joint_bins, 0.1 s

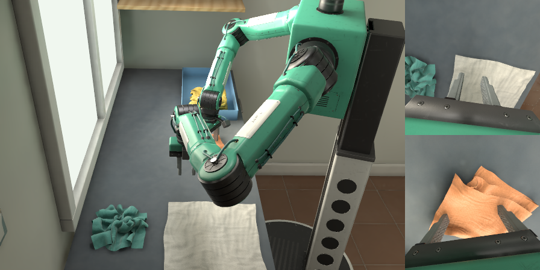R joints 67 24 -113 104 59 -66 -71, 427 -65 795, 0 -1 -100, 32 95 -1, 99. L joints 46 65 -72 128 62 -83 -10, 403 294 930, 0 0 -100, -95 -32 0, 34. Torso joints 756. Base. Camera 73 1309 1782, 22 -80 -55, -96 -29 3

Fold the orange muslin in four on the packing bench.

128 126 128 127 129 128 128 232 128 128 128 128 128 128 128 80 128 128 128 128
